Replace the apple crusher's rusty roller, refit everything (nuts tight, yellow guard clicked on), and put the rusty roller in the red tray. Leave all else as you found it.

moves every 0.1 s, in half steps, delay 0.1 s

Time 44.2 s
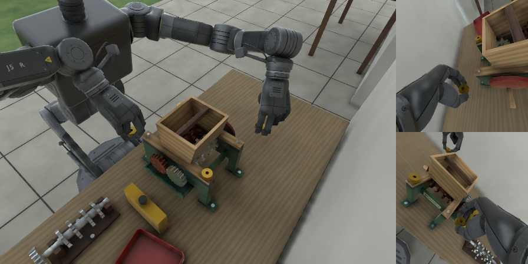C549 R458623356500600501592501460019t515530624i523564625m506563624r490542556l478542551e380561314 L550626365500600500515500599018t515469624i524435626m505437625r490457556l478459551e528608453

R467516485499414497500t502526490m499489496r500501500e410584480 L521574512500502500500
R472540488501430498500 L513584509
R477570492500454500500 L510590507
R483600493500476500500 L509594508i497518494
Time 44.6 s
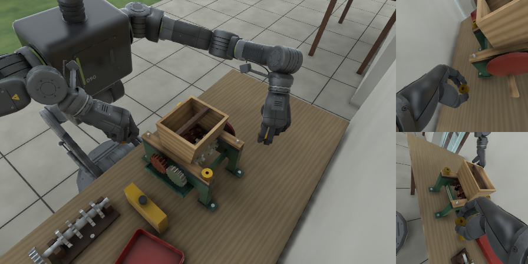C549 R452629353500600501599499513018t515530624i523564625m505563625r490543556l478542551e361578309 L554641367500600501516499599018t515469624i524435626m505437625r490457556l478459551e528615455

R486618496 L507586507e494538513
R488622499 L506574506e493530510
R488610499 L504558505
R490590501 L502544504
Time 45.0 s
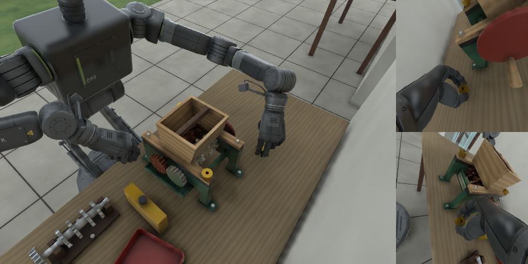C549 R450651352500600501598500519018t515530624i523564625m505563625r490543556l478542551e359589307 L556657368500600501516499599018t515469624i523435626m505437625r490457556l478459551e527623458

R493564500e508522496 L499530502
R497540501 L499520502
R499522502 L499512502
R499510502
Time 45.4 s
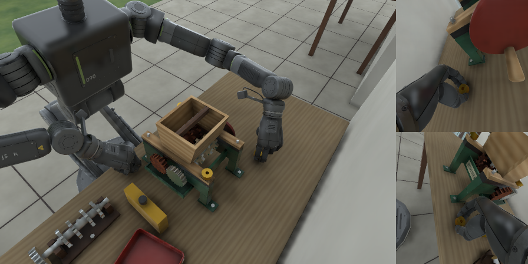C549 R449664352500600501598500519018t515530624i523564625m505563625r490543556l478542551e361594306 L556664368500600500516500599018t515469624i523435626m505437625r490457556l478459551e526625458

hold
hold
Rt501515496i499492498m500494498 Lt501485496i499510497m500506498
Rt500501500i500499500m500499500 L499496502t500499500i500501500m500501500
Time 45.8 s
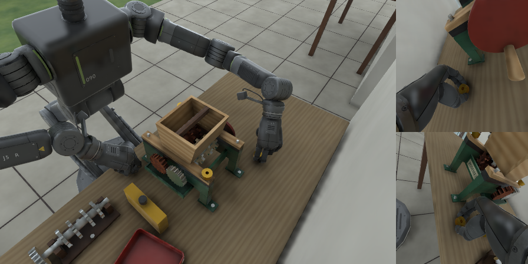C549 R449664352501600501598499519018t515530624i523564625m505563625r490543556l478542551e361595306 L556664368500600500516500599018t515469624i523435626m505437625r490457556l478459551e526626458

R499496502t500499500i500501500m500501500 Lt500501500i500499500m500499500
Rt500499500i500502500m500502500 Lt500501500i500498500m500498500
R499498502t500499500i500502500m500502500 Lt500501500i500498500m500498500
R499494502t500498500i500503500m500502500 L499492502t500502500i500497500m500497500
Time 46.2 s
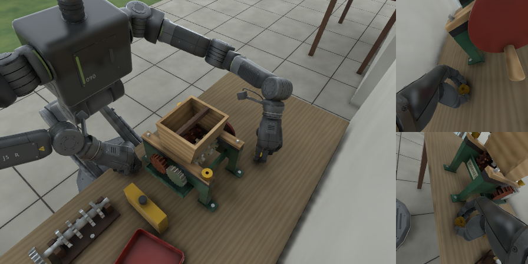C549 R449664352500600501598499519023t515528624i523566626m505565625r490543556l478542551e361595306 L556664368500600501516500599023t514472625i523433626m505435625r490457556l478459551e526626458

R499474502t500493500i500506500m500506500r500499502l500499501 L499470502t500508500i500494500m500493500r500501502l500501502
R499446502t500494500m501506500r500498506l501498505 L499442502t501507500r500502506l501502505
R499412502r500499504l500499504 L499410502i500497499m501496500r500501505l500501504
R499392502r500497504l500499503 L499388502r500501503
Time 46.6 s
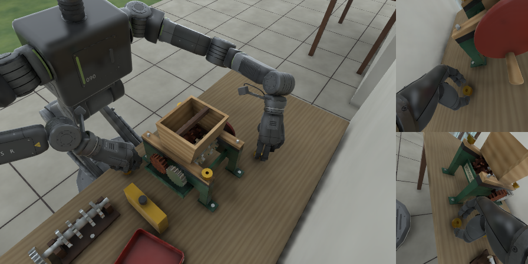C549 R449658352501600501598499519035t515522624i523572626m506571625r490542560l478540554e360593306 L557657368500600500516500599036t515478625i523427626m505428625r490459559l479460554e526624458

R502378501r500498504l500500502e487452513 L496374502500498500500r500502503l500500502
R507378497499498502500e493448510 L491376506500492500500r500502504
R517390490499496502500l501500502 L478388514500480500500
R528406480499494502500r500500502 L467404524500468500500l500500502
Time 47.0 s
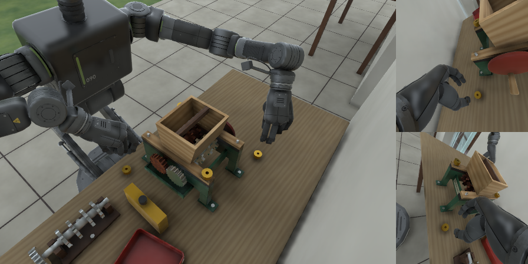C549 R450635351501600500598499520036t515521624i523573626m506572625r490539564l478540556e357585308 L555634369500600500512500599037t515479625i523427625m506428625r490461564l478460557e528614456

R543426471502490501500l500500502 L449430533500452500500r500499501e511476556
R559442458500488500500r500501501l500500502 L433448542500436500500r500499501e510486564
R574466446500486500500r500501501 L418470551500420500500r500499501l501500501e506498559
R586482437500484500500 L406482557499410502500
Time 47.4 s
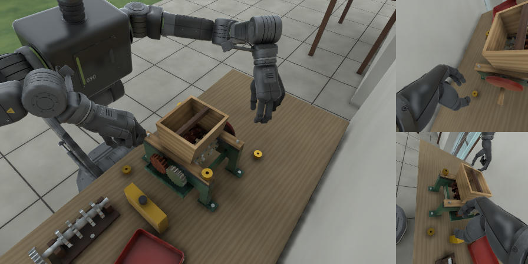C549 R459621344500600500596500526036t515521624i523573626m506572625r490540566l478540559e362579309 L545621376501600500477500597037t515479625i523427625m506428625r490460565l478460558e530609466

R593492430500482500500e582494492 L398492562499402502500
R596496425500480500500e590498495 L394496564501396503500l500501501
R589500432498482499500 L402498560502404501500
R580500438499484497500 L411498551502414501500e498442456
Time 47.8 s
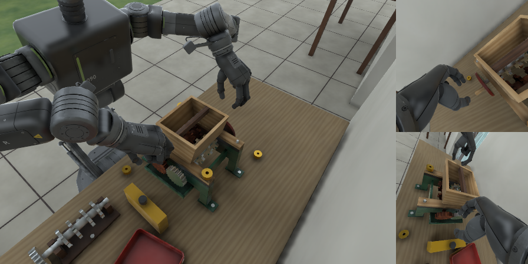C549 R477620331499600501592501538036t515521624i523573626m506572625r490540566l478540559e378577307 L526620387500600499422500563037t515479625i523427625m506428625r490460566l479461559e531607471

R577498446499486497500 L414498546502422501500e493378471
R582498456498486499500 L408498540502422501500e476326467
R590500474498486499500 L402500531503424502500
R591502508 L403500498503444502500e440356417
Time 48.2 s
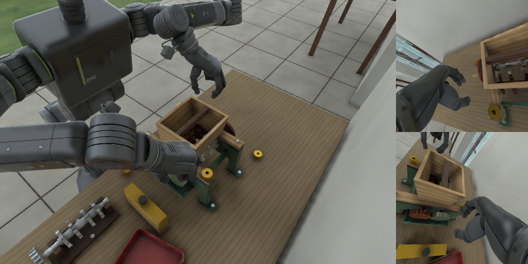C549 R494620321499600501588500548036t515521624i523573626m506572625r490540566l478540559e395579308 L508620395500600499401501515037t515479625i523427625m506428625r490460566l478461560e529588465

R585508538498496499500 L410506466503468502500e431382408
R561516546 L431514459e441416427
R535526533 L455526470502496501500e463458451
R515538517 L478538486e477480470
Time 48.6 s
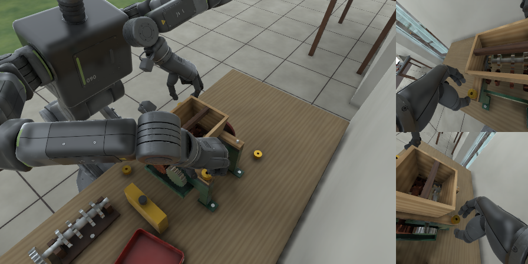C549 R508623326499600500586500551036t515521624i523573626m506572625r490540566l478540559e412580313 L493623390500600500400500494037t515479625i523427625m506428625r490460566l478461560e518564449

R506544509 L490544493e485486483
R501528503 L498528499e494494494
L499510502e498498499
hold
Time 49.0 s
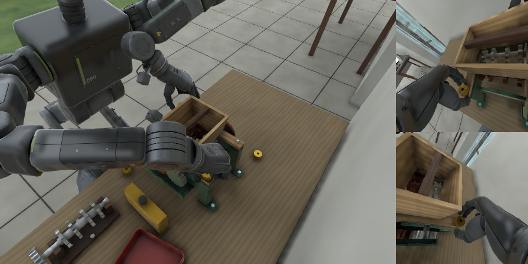C549 R510630327500600500586500550036t515521624i523573626m506572625r490540566l478540559e413584313 L492630388500600500400500494037t515479625i523427625m506428625r490460566l478461560e515561445

hold
L499498502
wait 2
R501498503
hold
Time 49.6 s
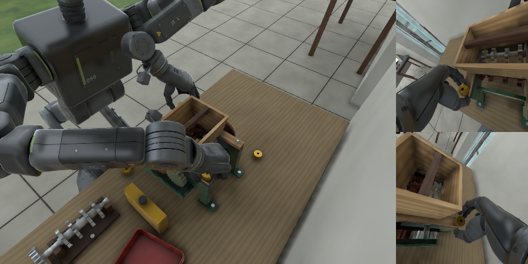C549 R510630327500600500586500550036t515521624i523573626m506572625r490540566l478540559e413584313 L491630388500600500400500494037t515479625i523427625m506428625r490460566l478461560e515561445

hold
hold
Rt500503500i500496500m500497500 Lt500496500i500502501m500503501
Rt500509500i500490500m500491500 Lt500490500i500507501m500508501
Rt500512500i500487500m500488500 Lt500488500i500511500m500512500
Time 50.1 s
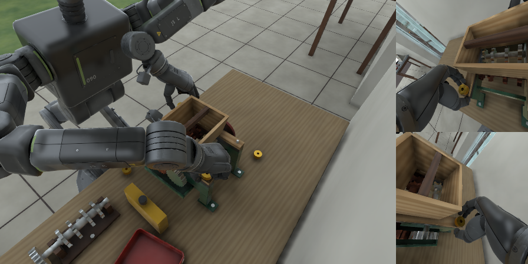C549 R510630328500600500586500550033t515522624i523571626m506571625r490540566l478540559e413584313 L491630388500600500400500494034t515477625i523428626m506429626r490460566l478461560e515561445

Rt500511500i500488500m500488500 Lt500488500i500513500m500512500
Rt501502499i500497499m500499499 Lt500493498i500504499m500504498l500499499
Rt502517494i498491496m500494496r500500498l501500499 Lt502478491i499509496m499510494r500500497l501499498
Rt504532486i497485493m499487492r500500497l501500497 Lt504464483i497515493m499516490l501500497
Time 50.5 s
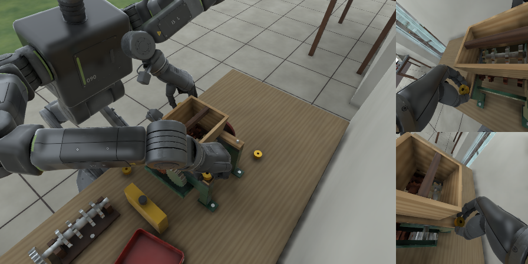C549 R510630328500600500586500550021t515528625i524564626m506564626r490540566l478540559e413583313 L492630389500600500400500494021t515472625i524436626m507435627r490460566l478461559e515561445

Rt505536483i497481492m499484492 Lt503467485i498514494m499516492r500500497l501500497
R499496502500492500500r500500497 L499496502500490500500t502475490i498511496m499512494r500500497e492490494
R501494503500462500500t505535484i496479492m500482492r500500497l500500498 L501496503500450500500r500500497l501500498e458454477
R499494504500432500500i496478492l500500498 L502496504500408500500t501477491r500500497l500500498e441450455
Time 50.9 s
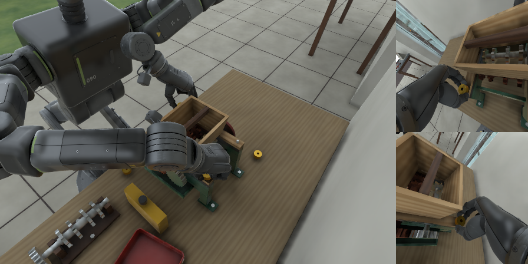C549 R510630327499600500584500554017t515531623i525564625m505563624r490540563l479540556e413584313 L491630388499600500401499489019t516469624i524436625m506435625r490460562l479461556e514561444

R499494504501414498500t504535484m500483492r500500497l500501498 L501496506501382498500r500500497l500500498e434452448
R499494504501418498500 L501496506501386498500t502472489i498512496m500514494l500500498e444468455
R498494506500446500500r500500497l500501498 L501496506499426497500t503468486i498514495m500516493r500499497l500499498
Lt503465483i498516494m500517492
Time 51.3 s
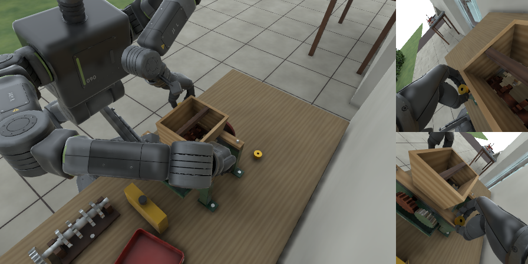C549 R510630327500600501546499589017t516531624i526563626m506562625r490540560l479541554e426589319 L492630388500600500432500426019t516470624i523436625m506436625r490460559l479461553e502551436

L498496506500494500500l500499499
Rr500501498l500501498 Lr499499499l500499499
hold
Rt504534484i495481492m500484492 Lt503467485i497514495
